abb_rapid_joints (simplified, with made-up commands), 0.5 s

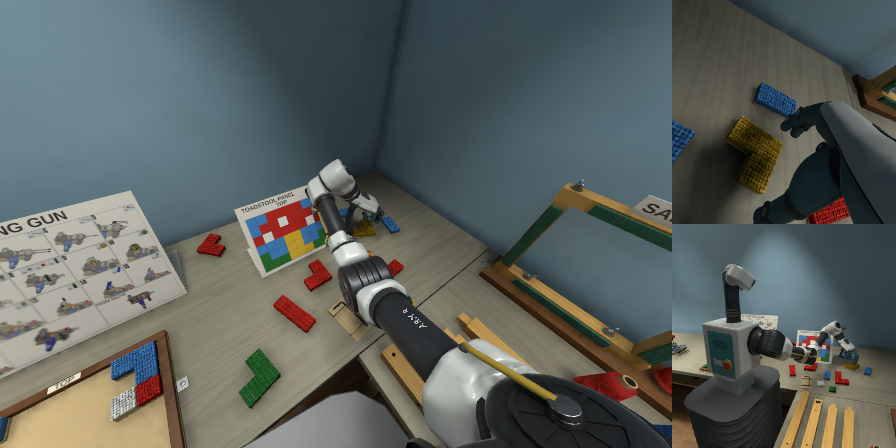R joints 57 6 51 -34 -106 91, 595 -396 73, 0 1 -100, -25 -97 -1, 89, tips 14 -6 124, 24 98 126, 7 99 126, -10 40 66, -21 39 60. Torso joints 258. Base. Head -26 38. Camera 126 -44 600, 64 -34 -69, -43 -90 5
MoveAbsJ [57.1,6.2,51.4,-33.7,-106.0,90.8], v10, fine, tool0;
g_MoveTo 89.3;
Set_thumb [14.4,-5.7,124.2];
Set_index [23.9,98.2,125.6];
Set_middle [6.7,99.0,125.6];
Set_ring [-9.8,40.2,65.9];
Set_little [-21.2,38.5,59.8];
Set_torso [258.4];
Set_base [0.0,0.0,0.0];
Set_head [-25.8,37.7];

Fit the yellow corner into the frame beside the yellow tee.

MoveAbsJ [57.2,6.4,51.0,-33.5,-105.7,90.9], v10, fine, tool0;
Set_thumb [14.5,-5.6,124.3];
Set_index [23.9,98.4,125.5];
Set_middle [6.6,99.2,125.6];
Set_little [-21.0,38.6,60.0];
Set_base [2.4,-5.1,-0.1];
